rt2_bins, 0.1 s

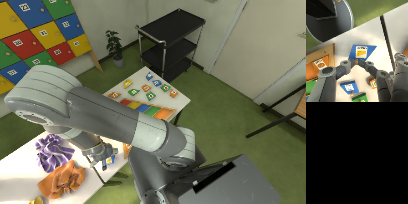R 259 312 61, 1 0 -100, 16 99 0, 7, tips 0 -17 175, 30 110 168, 0 13 177, -30 110 168. Base. Camera 1 126 945, 47 -24 -85, -45 -89 0

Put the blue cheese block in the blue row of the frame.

0 139 118 134 129 129 134 255 128 128 128 128 126 129 128 128 128 128 126 129 128 128 128
